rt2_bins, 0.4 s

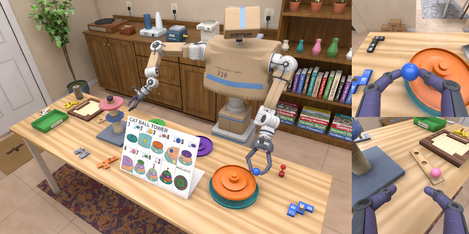R 380 -617 843, 57 -53 -63, -68 -73 0, 53, tips 0 -35 146, 0 35 147. L 580 324 891, 78 6 -62, 7 -100 0, 29, tips 0 22 145, 0 -23 146. Base. Camera 1379 495 1754, -66 -48 -58, -54 84 -8

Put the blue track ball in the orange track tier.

0 129 129 127 128 128 128 146 128 128 128 128 128 128 130 129 126 128 128 128 226 128 128 128 128 128 128 110 62 127
